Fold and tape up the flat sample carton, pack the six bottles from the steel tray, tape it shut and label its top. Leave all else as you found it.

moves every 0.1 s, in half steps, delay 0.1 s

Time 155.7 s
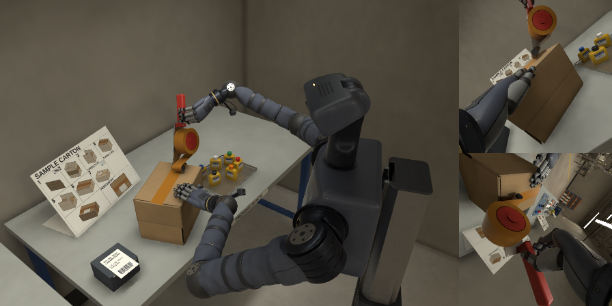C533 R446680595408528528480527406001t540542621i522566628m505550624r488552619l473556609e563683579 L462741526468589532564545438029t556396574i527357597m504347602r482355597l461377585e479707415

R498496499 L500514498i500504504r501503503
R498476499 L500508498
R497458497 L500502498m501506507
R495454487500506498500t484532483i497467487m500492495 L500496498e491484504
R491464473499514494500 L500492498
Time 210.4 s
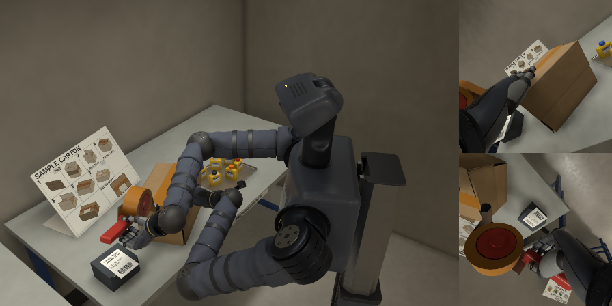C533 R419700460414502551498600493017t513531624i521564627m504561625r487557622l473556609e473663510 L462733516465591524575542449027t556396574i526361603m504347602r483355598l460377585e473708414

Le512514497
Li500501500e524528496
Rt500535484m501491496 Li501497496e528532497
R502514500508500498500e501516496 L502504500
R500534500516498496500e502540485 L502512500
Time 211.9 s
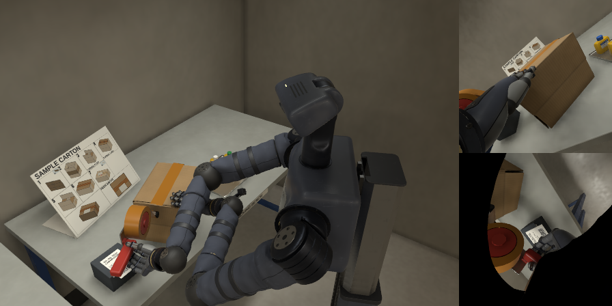C533 R419725459411494546508596528017t513530624i521564627m504560625r487556622l473556609e478688500 L462741516464590525574543449030t556396574i526357597m504346601r483355597l460377585e479716413

L500510500i501500499
Li500503502m500502502
Li501501499m500502503
Li501503502r499502502
R500498500 Li501501499m499503503
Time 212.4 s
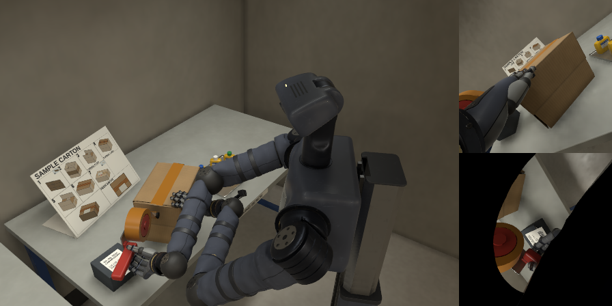C533 R419727460411494545509595530017t514530624i521564627m504560625r487556622l473556609e479690500 L462741516463590525574544449031t556396574i526356596m505345600r483354596l460377585e479716412

Rt502535485i499469486m501491497r500498500 Li501503501m499502503
Li501500497r500502503
R498500500 Lm500503504r500503503
Li501500497m500505505l500501501
Rt501535484r500497499 Lm500506506r500502502
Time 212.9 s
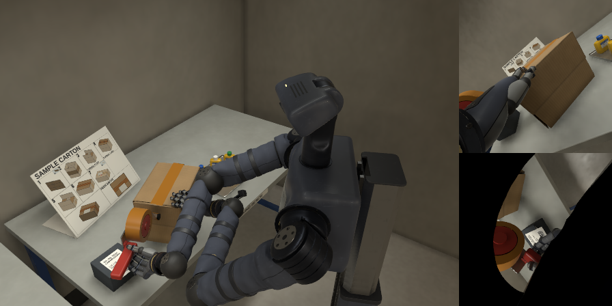C533 R419727459411494546509595530017t515530624i520564627m504560625r487556622l473556609e479690499 L462742516463590525574544449031t556396574i527356593m504345600r482354596l460376584e479716412

Li500501503m500504504r500504504
Li499501504m500504505l500501501
R503494503501500498500 Lm500505505r500504505
R507478511501502496500e501504514 L500514500
R509466518501504496500e502506522 L500520500m500505505r500504505l500501501
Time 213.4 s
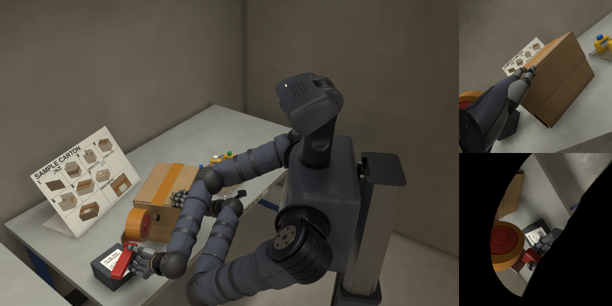C533 R419727460411495545510595530017t515530624i520564627m504559625r487555622l473556609e479690500 L462742516463590525574544449031t556396574i527355595m504345600r482354596l460377585e479716412

R508474523503502495500e500502525 Lm500505506l500501502
R504484524 Li500503504r500505506
R500490516505502497500 L500516498i500503505r501506506
R499492511507502496500 Li500502503m501507507l501501501
R500492506509502494500 Li500503504m501507508r501506506l501501502
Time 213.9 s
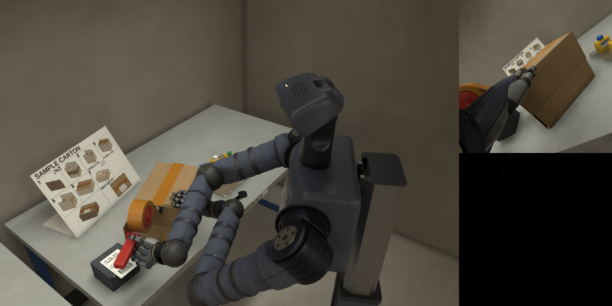C533 R421721464412498547514594531017t515530624i520564627m504559625r487554622l473556609e479690505 L462742516462589526573546450031t556396574i527355595m504345600r482354596l460376584e479716412

R500494508507500494500t499536484i499468485m500493497r501500500 Li499505506r500506507
R500496508505500497500t498535484m500494497r501496498 Li499506507m500507508r500506507l500501501
Li499503503
R500500506t497536484i499471487m500495498 Li499506506
Li499502502l500501501
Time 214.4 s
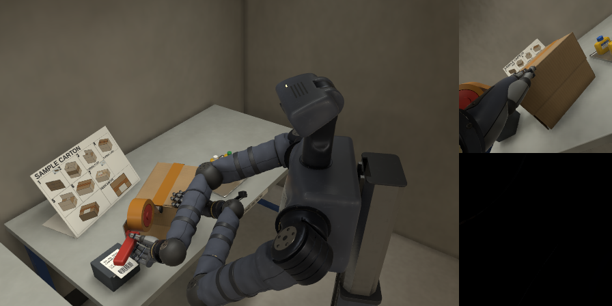C533 R421720464411499546517593534017t517529624i521564627m504558625r488552620l473556609e478689505 L462742516462589526573546450030t556396574i527356597m504346602r482355597l460377585e479716412

Ri499469485 Li499506506
Li499502501l500501501
R499504504 Li500502501l500501501
R499512504502500501500 Li500502500m501506506
R499518504500500502500t496536484i500468485r500499500
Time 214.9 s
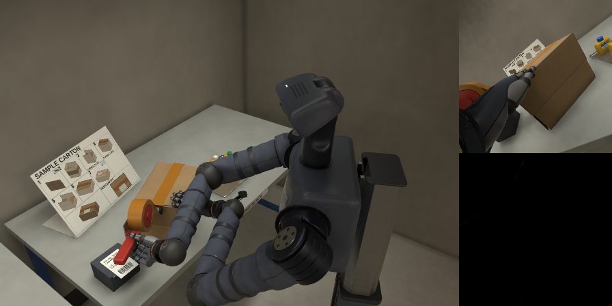C533 R421720465412499547517593534017t517529624i519564626m503558625r488551620l473556609e478689505 L462742516462588526573547450030t556396574i527357597m504347602r482356598l460378586e479716412

R499520504499500502500 Li499505503
R499522504 Li499503502l500501501
R500522506500502502500 Li500500499
R500522506500500502500t495536484i499469486 Li500499499
R500522506500500502500 Li500502503l500501501
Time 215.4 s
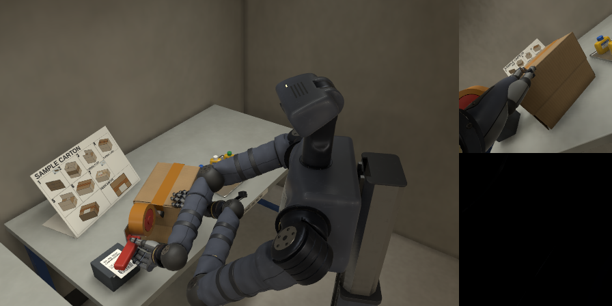C533 R421725465412498547515594532017t516529624i520564626m503558625r488552621l473556609e479692505 L462742516462589526573546450030t556396574i527357595m505346601r482355597l460377585e479716412

R500522506500500502500e511520501 Lm500507508
R499522504499500502500e508516500 Li499503505
R499524504e502504501 Lm500508508
R499522504500500502500e498496500 Li500502502
R499518504e500496500 Li500504504
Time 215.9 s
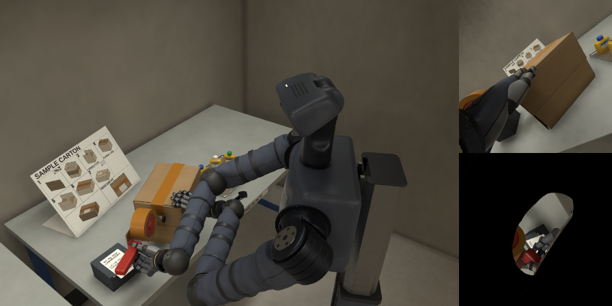C533 R421731465412497547512595530017t515529624i520564626m503558625r488553621l473556609e481695505 L462742516462589526573546450030t556396574i526356596m504346601r482355597l460377585e479716412

R499510504500500500500e500498500 Lr501506506
R499504504e500500502 Li500503503m500508508
Re499498502
Lr500506506
Li500502503m500508509
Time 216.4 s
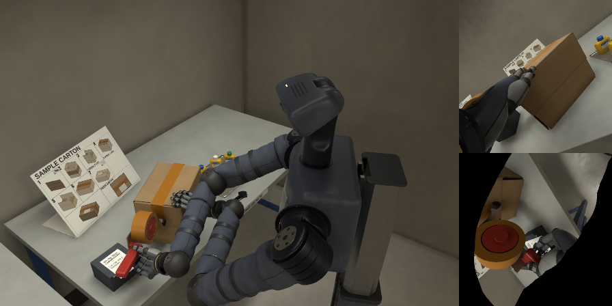C533 R421734465412497547512595528017t515529624i520564626m503558625r487553621l473556609e481695505 L462742516462589526573546450030t556396574i527356596m504347601r482355597l460377585e479716412

R500500500 Lr500506507
R497502486e497490480 Ll499501501
R494492477498500500500e492480477 L500516498i500504505
R495458479487498505500e486466501 L500512498i500504505
R497426486473498509500e485462531 L500506498r501506506
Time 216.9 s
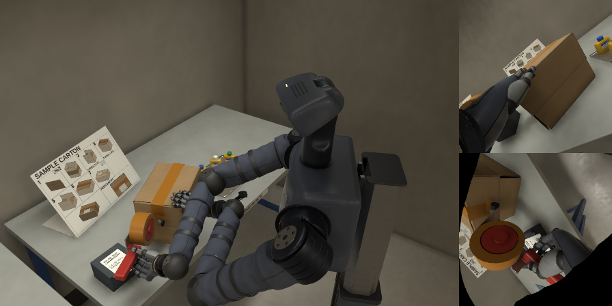C533 R420732462412497547511596526017t515529624i520564626m503559625r487553621l473556609e480693502 L462742516462589526573546450030t556396574i527356596m504347602r482355598l460377585e479716412

R499408494468498510500e486462543 L500502500
R500406498467498508500 L500498500i500503504l501499500
R500404498468496510500 L500496498
R500404502468498510500t495535484m501495498r501496498 L500492498r500503503
R501400514467500508500 L500490498i500502502m500506505r500502502l500499499
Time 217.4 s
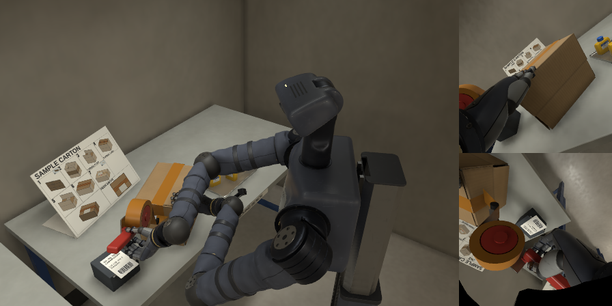C533 R420709460410504544502600495017t515530624i520564626m503559625r487553622l473556609e477684512 L462740516463590525574544449027t556396574i527359600m505350606r483359601l460377585e478715413

R504394526465500509500 L501488498i500499499r500501501l500499498
R506392533465500509500r501495498e501452562 L501486496i500498497r500497497
R503396536465502509500e502428564 L499482494m499500500r500495495
R494408541467506508500e506430564 L495474489501498498500i500497496m500495495l500499499
R477428547471512509500 L492466477505494495500i500497496m500493493
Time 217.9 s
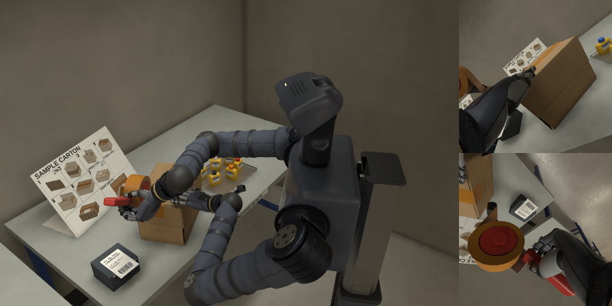C533 R421682468410512542495592462017t514530624i521563626m504559625r488554622l473556609e477672526 L462736515465591524575542449024t556396574i527360602m504354609r483356599l461378587e477714412

R455452559475522508500 L487454458508490492500m500494494
R439470567479528507500 L479438441510488489500m500496496l499499498e481488459
R431480571482530509500 L475434432509486487500i500497496e478486454
R433480571482532509500 L475434432510486489500e483486457
R436480574482532509500 L477436434510486489500l500499499e485488458
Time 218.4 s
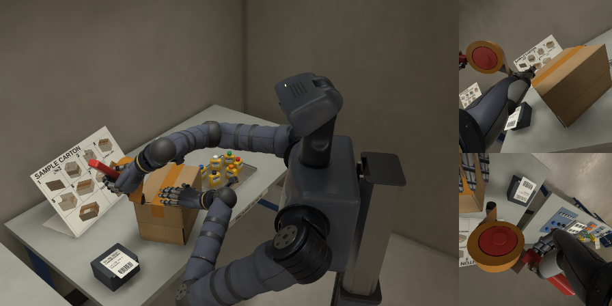C533 R407672485420517558477580445017t514529624i521563626m504559625r488554622l473556609e479667536 L457722501470591528583539460028t556396574i526360601m504347602r483355598l460378586e474712404

R442478572482532509500t497535485r500493497 L477432434510488489500
R448480573482530509500 L475432432507488488500l500498498
R455480573482530509500 L473432433506490490500l500498498
R463482582482532509500r501495497 L474434437500496494500
R471480588482532509500 L474434438497502497500e475462459
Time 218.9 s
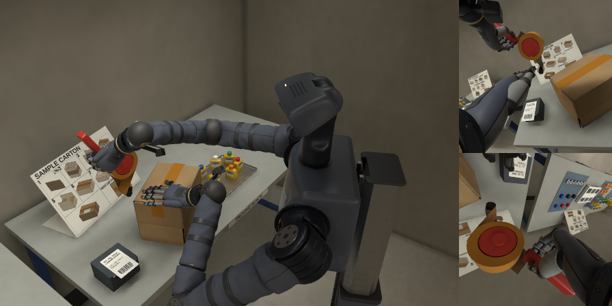C533 R393667506439525575454566441017t514529624i521563626m504559625r487554622l473556609e480666537 L450704484476592532590533472028t556396574i526359601m504347602r483355598l460376584e470709393

R482480593482530509500 L472434439495504497500
R493478593482530511500 L472434437495504497500l500501500
R499480593482532511500 L472434437495504497500
R501482593484532510500t499536484i498471486r501494497 L472432437497504497500l500501501
R500484591484532510500 L472432437497504495500
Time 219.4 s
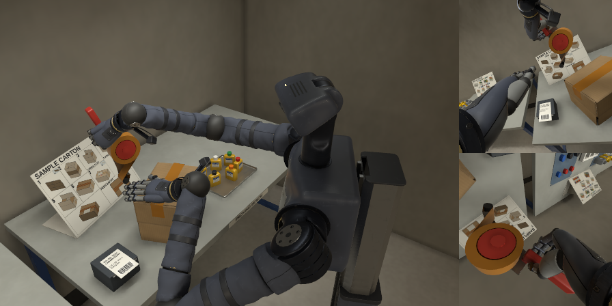C533 R390663532460535585432551447017t513529625i521562626m504559625r487555621l473556609e482664543 L443686467480593529590530467028t556396574i526359600m504347602r483355598l460377584e464699382

R500484591482532511500 L471434435495504495500
R500486591482532511500i497473488 L471436433495504497500
R502486590484532510500 L474440430498504500500
R508488587484532510500t501537484 L477442427503504512500
R517488584484532510500t501536484i499471486 L481444424507504521500
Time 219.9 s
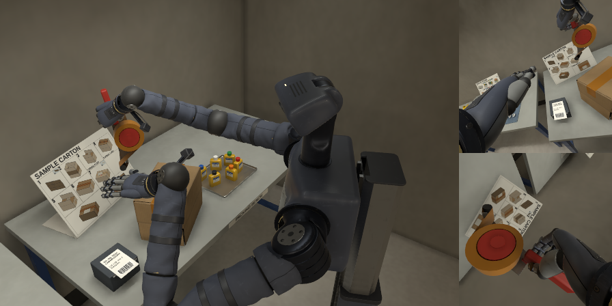C533 R390660557482547587414535463017t512529624i519562626m504559625r487555621l473556609e485662548 L435669449483594528589527463028t556396574i526359600m504347602r483355598l460377585e462688372

R530490579484532510500 L482446422508504525500
R543492572482532511500 L484448421509506527500
R554496565482532511500t502537484i497473487m500496498r501494498e528500538 L484450421509506527500
R562498558484532510500 L486454421511506526500
R573500552484532510500 L489456422511506528500
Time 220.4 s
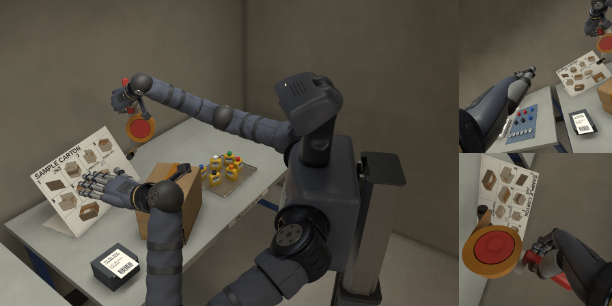C533 R401660577501560580403521486017t512528625i523560626m504559625r487555621l473556609e490662555 L429655429463585536578550462028t556396574i526359600m504347602r483355598l460377585e470688353

R584500547482532511500t503537484i496475488m501496499 L491458424509504527500
R590500545482534509500 L494456421506500525500
R592502545482534509500r502492497 L498456418505494521500
R594502544482534509500 L505454412501484518500
R594502544482532509500t504537484i498473487 L512454410496476517500
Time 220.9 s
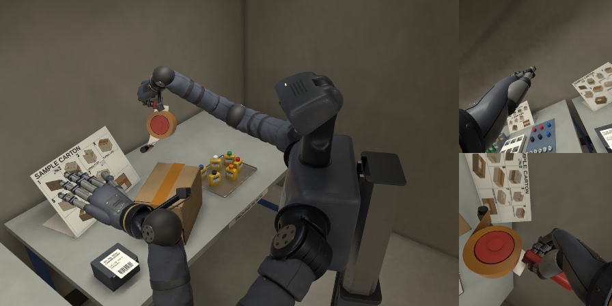C533 R424661589517573567401511513017t513528625i522561626m504559625r487555621l473556609e502667567 L427643408445572541564569466028t556396574i526359600m504347602r483355598l460377585e484691338

R594502544482532511500 L519456413496474516500
R584500539484530508500 L519466427497476511500
R549498521491518504500 L510480458498486507500
R514498505r500495498
hold
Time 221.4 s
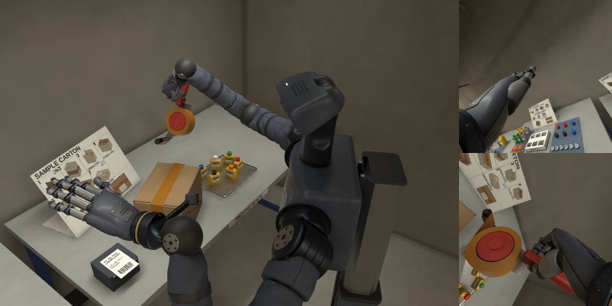C533 R444662598525581553406506534017t514528625i520561626m504559625r488554621l473556609e515670576 L430633391431566528562575475028t556396574i526359600m504347602r483355598l460377585e493688330

R495498497498500499500
hold
R504496499
hold
hold
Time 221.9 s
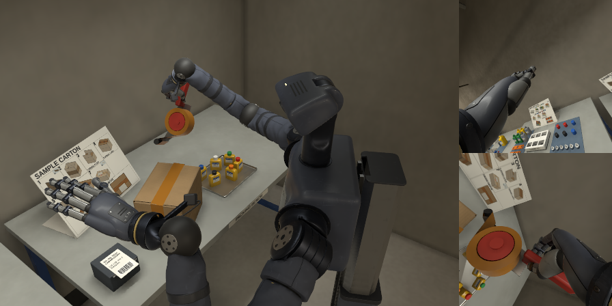C533 R444663598525582552406507534017t514528625i520561626m504559625r487554621l473556609e514670575 L429634391431567528562575475029t556396574i526359600m504347602r483355598l460377585e492687330

B497500496
R500498498498500500500 B491500486
B483500474
R511494503498500500500 B475501463
R513494503 L511496503 B467501455
